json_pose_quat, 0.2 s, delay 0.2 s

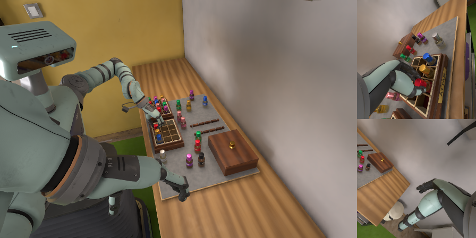R 336 -408 419, 0 0 -100, 100 0 0, 81, tips 13 -10 103, 18 89 104, 3 90 105. L 396 136 86, 0 1 -100, -79 61 0, 19, tips 13 -24 105, 18 -56 105, 4 -55 106. Base. Camera 361 -557 685, 16 75 -64, 96 -27 -7
{"right": {"position": [0.336, -0.408, 0.419], "rotation": [0.001, -0.707, -0.707, 0.000], "gripper": 0.081, "thumb": [0.013, -0.010, 0.103], "index": [0.018, 0.089, 0.104], "middle": [0.003, 0.090, 0.105]}, "left": {"position": [0.396, 0.136, 0.086], "rotation": [0.003, -0.440, 0.898, 0.004], "gripper": 0.019, "thumb": [0.013, -0.024, 0.105], "index": [0.018, -0.056, 0.105], "middle": [0.004, -0.055, 0.106]}, "base": [0.000, 0.000, 0.000]}

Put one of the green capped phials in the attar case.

{"right": {"position": [0.336, -0.407, 0.419]}, "left": {"position": [0.406, 0.146, 0.104], "rotation": [0.002, -0.438, 0.899, 0.004], "gripper": 0.029, "thumb": [0.013, -0.018, 0.105], "index": [0.018, -0.060, 0.105], "middle": [0.004, -0.060, 0.106]}}
